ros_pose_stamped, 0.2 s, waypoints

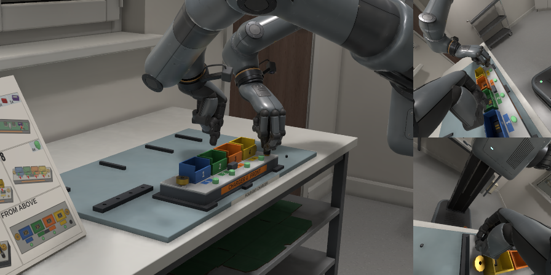R 437 -87 72, -1 0 -100, -85 52 0, 6, tips 17 36 123, 24 58 124, 6 59 124, -13 40 64. L 477 119 121, 0 0 -100, -9 100 0, 0, tips 24 -44 81, 23 -47 124, 6 -44 75, -13 -40 67. Base. Camera -139 1297 476, 45 -85 -26, -88 -48 4
right_pose: {position: {x: 0.4374, y: -0.0865, z: 0.0722}, orientation: {x: 0.490, y: -0.872, z: -0.002, w: 0.002}}
right_gripper: {position: 0.0059}
right_thumb: {thumb_x: 0.0171, thumb_y: 0.0361, thumb_z: 0.1226}
right_index: {index_x: 0.0245, index_y: 0.0577, index_z: 0.1237}
right_middle: {middle_x: 0.0056, middle_y: 0.0592, middle_z: 0.1242}
right_ring: {ring_x: -0.0131, ring_y: 0.0402, ring_z: 0.0644}
left_pose: {position: {x: 0.4768, y: 0.1185, z: 0.1213}, orientation: {x: 0.043, y: -0.999, z: 0.002, w: 0.001}}
left_gripper: {position: 0.0000}
left_thumb: {thumb_x: 0.0239, thumb_y: -0.0440, thumb_z: 0.0806}
left_index: {index_x: 0.0235, index_y: -0.0471, index_z: 0.1238}
left_middle: {middle_x: 0.0056, middle_y: -0.0441, middle_z: 0.0751}
left_ring: {ring_x: -0.0131, ring_y: -0.0399, ring_z: 0.0672}
base: {forward: 0.0000, left: 0.0000, turn_left: 0.000}

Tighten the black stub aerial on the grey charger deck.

right_pose: {position: {x: 0.4363, y: -0.0868, z: 0.0714}, orientation: {x: 0.423, y: -0.906, z: -0.001, w: 0.004}}
right_gripper: {position: 0.0000}
right_thumb: {thumb_x: 0.0221, thumb_y: 0.0710, thumb_z: 0.1042}
right_index: {index_x: 0.0235, index_y: 0.0420, index_z: 0.1168}
right_middle: {middle_x: 0.0056, middle_y: 0.0412, middle_z: 0.1147}
right_ring: {ring_x: -0.0132, ring_y: 0.0402, ring_z: 0.0615}
left_pose: {position: {x: 0.4767, y: 0.1184, z: 0.1214}, orientation: {x: 0.043, y: -0.999, z: 0.002, w: 0.001}}
left_thumb: {thumb_x: 0.0240, thumb_y: -0.0443, thumb_z: 0.0800}
left_index: {index_x: 0.0237, index_y: -0.0471, index_z: 0.1240}
left_middle: {middle_x: 0.0056, middle_y: -0.0441, middle_z: 0.0750}
left_ring: {ring_x: -0.0133, ring_y: -0.0396, ring_z: 0.0676}
